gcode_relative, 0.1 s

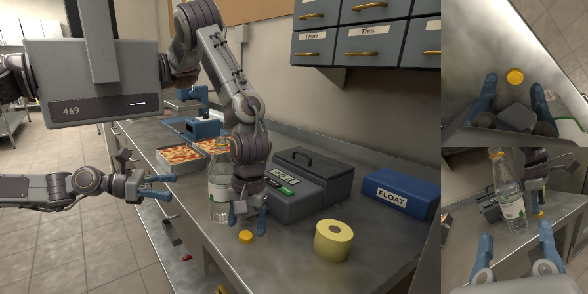R 282 77 998, 46 88 -12, 89 -46 0, 72. L 431 194 943, -1 0 -100, -86 -50 1, 52. Base. Camera 779 -72 1283, -81 47 -35, 51 86 -2

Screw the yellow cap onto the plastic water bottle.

T2 G91 G1 X-0.1 Y0.5 Z-3.8
